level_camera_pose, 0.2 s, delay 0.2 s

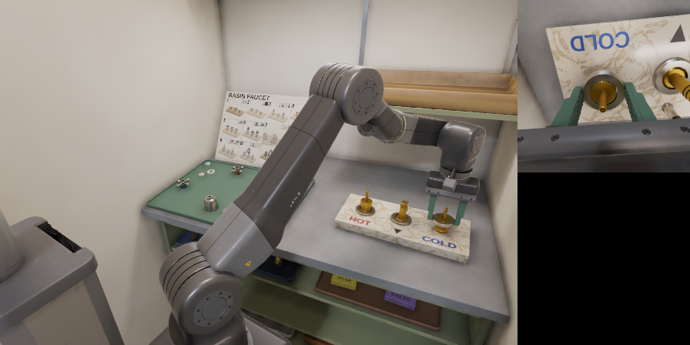R 464 538 706, 1 100 0, -86 1 51, 53. Camera 609, -3 47 88, 100 6 0
R616634427501600500414501551053

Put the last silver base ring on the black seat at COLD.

R616641427500600500414500551047
